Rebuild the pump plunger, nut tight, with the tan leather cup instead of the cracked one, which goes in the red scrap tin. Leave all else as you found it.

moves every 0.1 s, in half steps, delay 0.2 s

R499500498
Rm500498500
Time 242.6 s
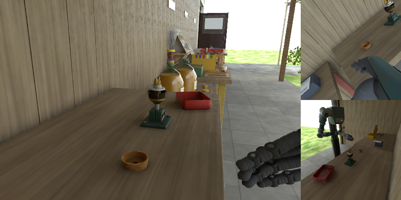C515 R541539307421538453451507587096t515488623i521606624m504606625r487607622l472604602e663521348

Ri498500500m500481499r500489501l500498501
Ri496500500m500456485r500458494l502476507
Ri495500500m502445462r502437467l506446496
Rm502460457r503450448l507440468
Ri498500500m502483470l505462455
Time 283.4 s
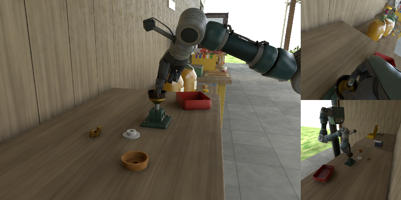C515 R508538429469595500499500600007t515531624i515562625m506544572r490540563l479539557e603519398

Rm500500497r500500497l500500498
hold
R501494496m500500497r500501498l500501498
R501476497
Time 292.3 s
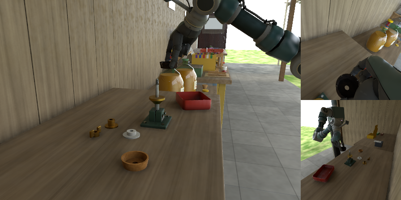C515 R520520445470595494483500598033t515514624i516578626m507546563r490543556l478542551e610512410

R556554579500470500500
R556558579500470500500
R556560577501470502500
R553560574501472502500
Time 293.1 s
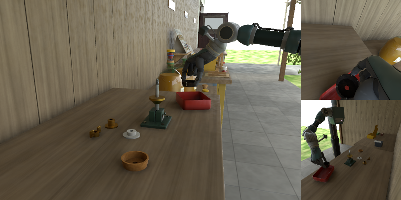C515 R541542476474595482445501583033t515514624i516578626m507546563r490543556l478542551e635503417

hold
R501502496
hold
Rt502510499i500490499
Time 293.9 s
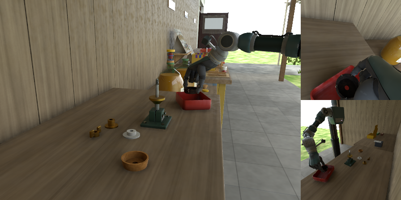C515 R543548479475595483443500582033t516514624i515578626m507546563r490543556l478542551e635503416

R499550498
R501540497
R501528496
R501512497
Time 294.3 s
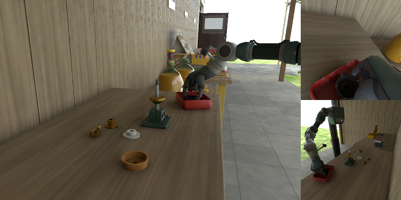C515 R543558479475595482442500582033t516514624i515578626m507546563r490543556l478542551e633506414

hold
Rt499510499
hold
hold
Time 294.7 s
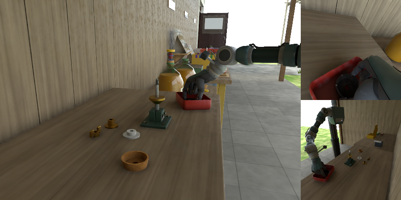C515 R543560479475595483442499582033t516514624i515578626m507546563r490543556l478542551e632507414

Rt500505500i501495500
Rt501500500i500499500
Rt501499500i500501500
Rt501498500i500502500
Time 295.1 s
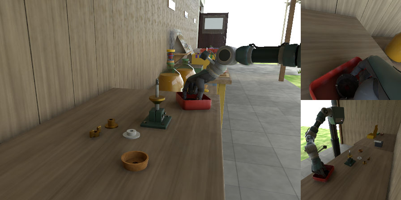C515 R543560479475595483442499582033t516514624i515578626m507546563r490543556l478542551e632507414

Rt500498500i500502500
Rt500497500i500502500
Rt499492500i500508500m500499504r500498504l500499503
Rt498492500i500508500m500498507
Rt498493499i500507499m500498507r500498507l501498506
Ri500501500m500499507r500500504l500499503
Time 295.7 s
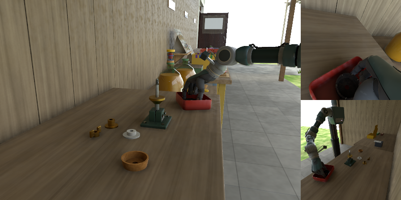C515 R543561479475595482442500582039t517510625i515583626m507545564r490543556l478542551e632507414

R501484497i500498500r500500504l500500503
R501458497t499499500l500500502
R497430490t500500501i500501500m500501501r500500502
R493414477t500502501r500500502
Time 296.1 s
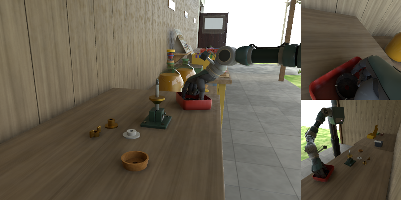C515 R543560479475595482442500582047t515503624i515588625m507543573r490541563l478540556e632507414

R485410459l501500501
R476414438500502500500r500499501
R469424422
R467428416500502500500m500500501l500499501
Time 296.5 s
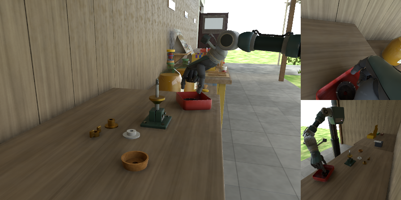C515 R541544475475595483442499582047t515504625i515589626m507544574r490541565l478540558e636503416

R467432416500502500500
R464438413
R462446407498502501500
R461454403498502501500e468510499
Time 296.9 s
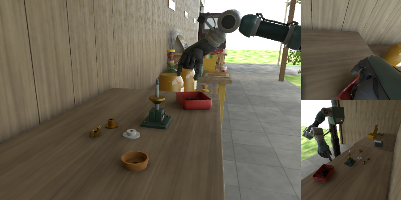C515 R535530459475595484444499583047t514505625i515589626m507544574r490540566l478539559e636503416

R462468399500502500500e463514495
R459478396500502500500
R458488394500502500500
R458494394500502500500
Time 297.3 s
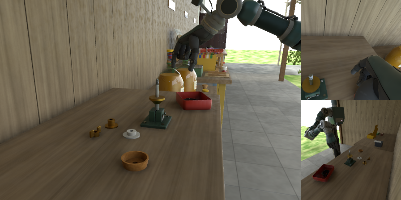C515 R527521441474595484445500584047t514505625i515589626m507544575r490540566l478539560e630506415

R458500394500502500500
R458504394
R459510396498502501500
R459518397
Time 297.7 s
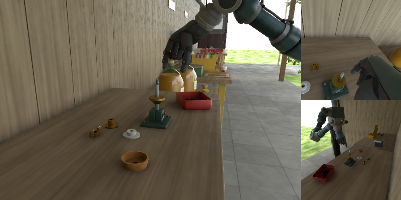C515 R518519419474595484447499585047t514505625i515589626m507544575r490540566l478539560e618512410

R460530399500502500500e450526455
R463542403500502500500e458526452
R464552406500502500500e467526448
R465558410500502500500e472526444
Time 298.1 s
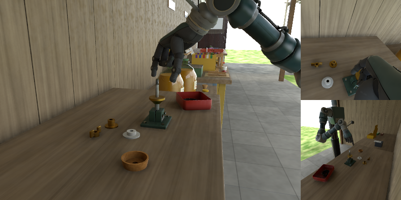C515 R510523399474595484448500585047t514505625i515589626m507544575r490540566l478539560e607518401

R466562412500502500500e476524443
R467566414500502500500e476524443
R468566418500502500500e478520444
R470566425501502502500e484518448
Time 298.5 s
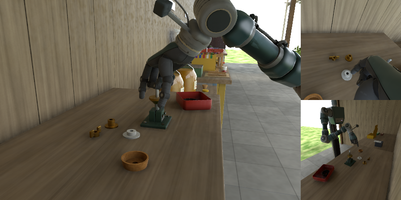C515 R502535381474595485449500586047t514505625i515589626m507544575r490540566l478539560e600523390

R480560443e491512459
R489550466e499508475
R495532485
hold
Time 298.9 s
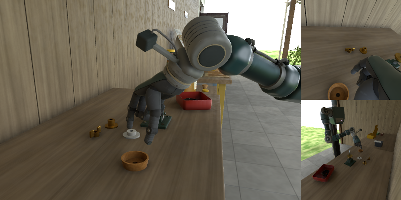C515 R496548367474595486451500587047t514505625i515589626m507544575r490540566l478539560e597527380

R501502497
hold
hold
hold
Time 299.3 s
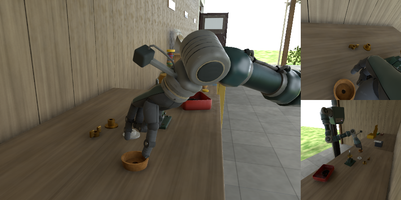C515 R496552365473595485451500587047t514505625i515589626m507544575r490540566l478539560e597527378

R500512500
R499526503
R499538503
R500536500
R501530497
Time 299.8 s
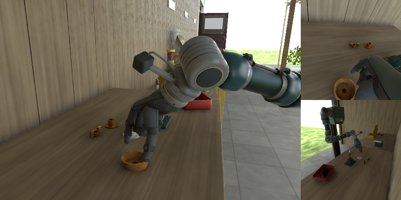C515 R495556366473595485451500587047t514505625i515589626m507544575r490540566l478539560e598528378

R501520497
R501510497
hold
hold
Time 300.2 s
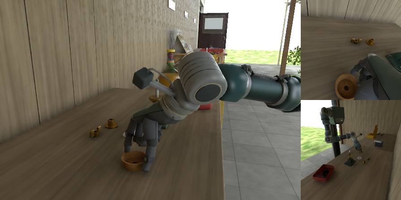C515 R495561366473595485451500587047t514505625i515589626m507544575r490540566l478539560e599528377

Rt500501500i500498500
Rt500507500i500492500
Rt500510500i500489500
Rt500510500i500489500
Rt500510500i500488500
Rt501501500i501497500m500500499
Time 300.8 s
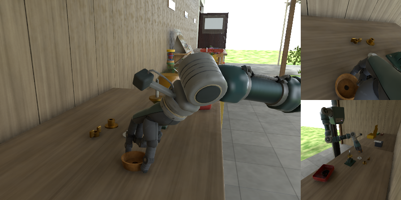C515 R495562366473595485451500587037t515510625i515582626m507544575r490540566l478539560e599528377

Rt501505499i501494499m500500497r500501498l501500498
Rt501509499i502492499r500500497
Ri501492499m500500497r500500497l501501497
Rt500512499i501489499m500500497r500500497
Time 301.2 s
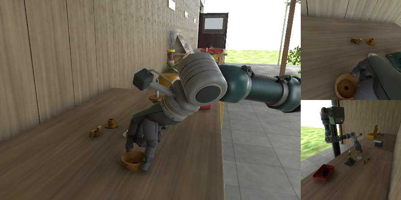C515 R495562366473595485451500587035t515511625i515578626m507544573r490540565l479539559e599528377

Rm500500497r500500497l501500498
Rm500500497r500500497l500500498
Rm500500497r500500497l500500498
hold
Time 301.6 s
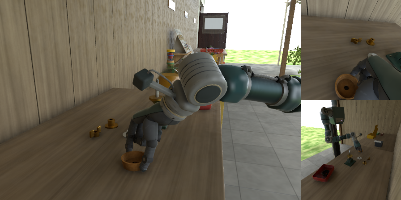C515 R495562366473595485451500587033t515513624i515578626m507544569r490540562l479540556e599528377

R502486499t501511499m500500497r500501497l500501498
R503462501
R506438519500506500500m500500497l500501498e489492518
R509424543500512500500
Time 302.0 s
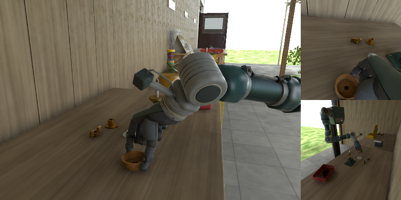C515 R495561366473595485451500587033t515513624i515577626m507544566r490540559l479540553e599528377

R514422565500518500500m500501498r499501499l500501499
R517424574500520500500
R518426578499522498500
R519426582501522497500r500502499e486480536
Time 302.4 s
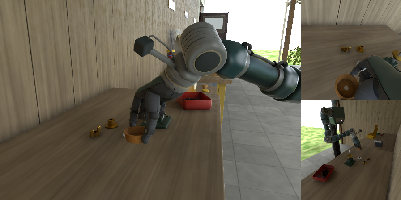C515 R497547374472595487457500590033t515513624i515577626m507544563r490541557l478541552e597526382

R519426582502522499500e485478538
R519430582502522499500e487478538
R520436584500522500500e486478536
R520442590500522500500e489476537
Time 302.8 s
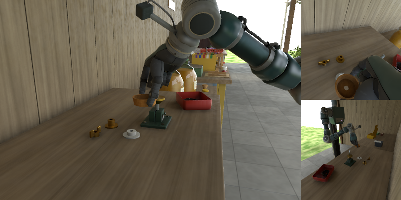C515 R500532391471595491471500596033t515513624i515577626m507545562r490543556l478542551e595523388

R522456598502522499500e497478537
R522474602502522499500e506480534
R522490596500520500500e513484529
R518502584500518500500e516488524
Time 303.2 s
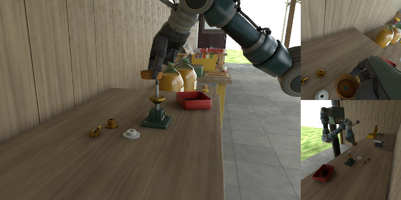C515 R505521410470595496486500599033t515513624i515577626m507545562r490543556l478542551e593518396

R515514560502514499500
R508524533
R503524510
hold
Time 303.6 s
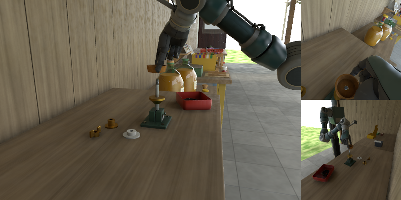C515 R508520427470595499499500600033t515513624i515577626m507545562r490543556l478542551e596516401

R501502496
hold
hold
hold
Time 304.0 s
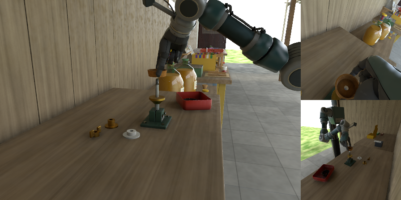C515 R509524429470595500500500600033t515513624i515577626m507545562r490543556l478542551e597516400

R501502496
R501504496
R501508496
R501508496
R501508497
R501508497
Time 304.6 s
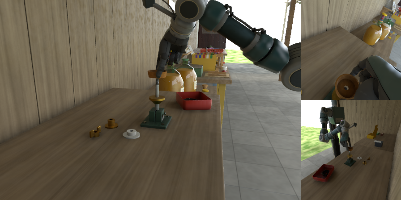C515 R509525429470595500500499600033t515513624i515577626m507545562r490543556l478542551e598517400

R501508497
R501506497
hold
hold
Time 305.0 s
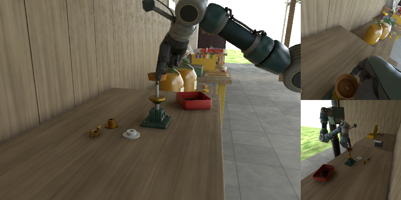C515 R509527429470595500500500600033t515513624i515577626m507545562r490543556l478542551e599517399

hold
R501518496
R501538496
R501552496
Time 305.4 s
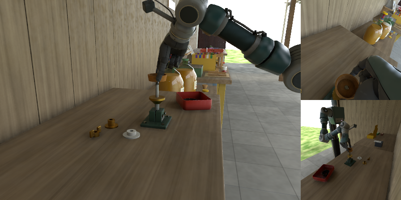C515 R509527429470595500500499600033t515513624i515577626m507545562r490543556l478542551e599518399

R501552497
R501542497
R501530497
hold
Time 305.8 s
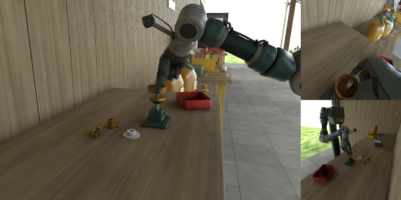C515 R509537429470595500500500600033t515514624i515578626m507545562r490543556l478542551e601520397

hold
hold
hold
hold
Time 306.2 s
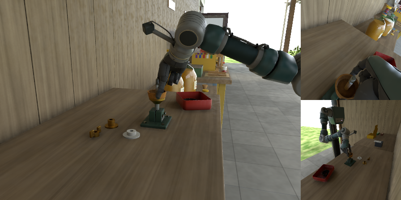C515 R509540429470595500500499600033t515513624i515578626m507545562r490543556l478542551e603521396

Rt501505500i500495500
Rt500501500i500499500
Rt500499500i500501500
Rt500498500i501501500
Rt500498500i500502500
Rt500498500i500502500
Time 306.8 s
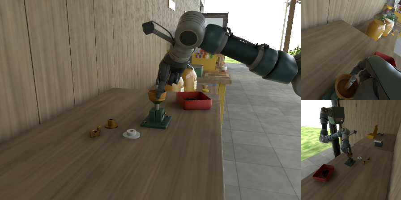C515 R509540429470595500500499600035t515512624i515579626m507545562r490543556l478542551e603521396

R501500496t500494500i500507500m500499504r500498503l501498502
Rt500495500m500498507r500499503l501498503
Rt500498500m500499508r500498506l500498506
Rm500500506r500499503
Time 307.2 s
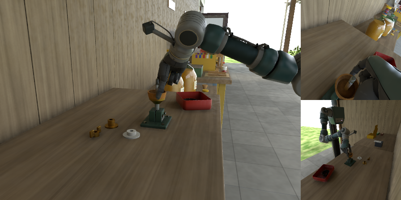C515 R509540429470595500500499600040t515509625i515583626m507545563r490543556l478541552e603521396

R499486498m500500505e499494509
R499460498r500500502l501500502e490488516
R500432500e481484519
R501414497r500500502l501500502e472480519
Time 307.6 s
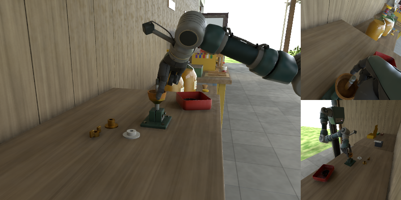C515 R509540429470595500500500600044t515507624i516587626m507543572r490541561l478539557e602520396

R485418492498498501500t500505500i499497500r500499503e459478515
R453442485500496500500t500510500i499491500l500500501e441476506
R424474478500492500500t500511500i500491500
R406500475501490502500t500510500i500491500
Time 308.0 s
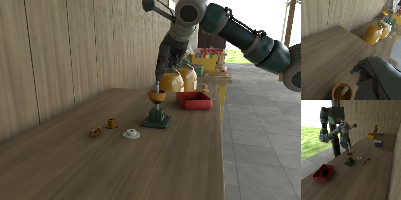C515 R508524429470595500499500600042t515508625i515586626m507543574r490541564l479539559e597517400

R406524475501490502500t500509500
R415548476501490502500t500502500i500493500
R428568479501488502500t500503500
R442584483501488504500t500502499i500494499
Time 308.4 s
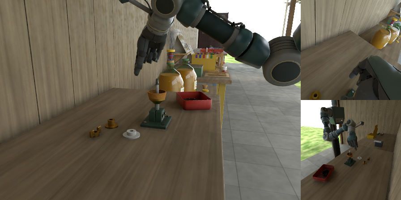C515 R490523424470595498493500600024t515521625i515575626m507543574r490540566l479539560e583513397

R453590485501490504500t501508499i501491498m500500498r500501498l500500498
R465590488501492502500t500501500i500499500m499500500r500500501l501500500e493506483
R474576491499494503500r500500501e494502489
R486556494l500500501
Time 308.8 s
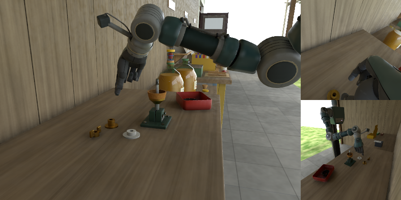C515 R477539421469595496486500599016t515525624i515568625m507543573r490540565l479539559e578513392

R496534495
hold
R501502497
hold
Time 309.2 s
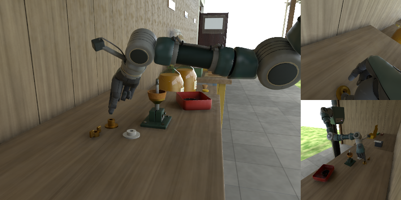C515 R474551420468595494483500599017t515524624i515569626m506543574r490540566l479539560e577514389

hold
R502512499
R502526499
R502536499
R501534497
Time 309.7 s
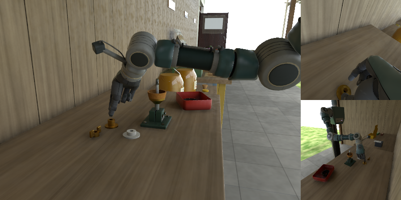C515 R474553420468595494483500599017t515524624i515569626m506543574r490540566l478539560e577514389

R501528497
R501520497
hold
R501502497
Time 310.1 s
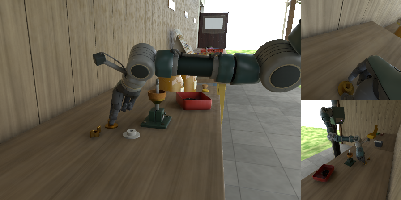C515 R474559420468595494483500599017t515524624i515569626m506543574r490540566l478539560e577515388

hold
Rt500506500i500493500
Rt500512500i501488500
Rt500504500i500495499
Rt501509498i501491497m500500499r500500498l501500498
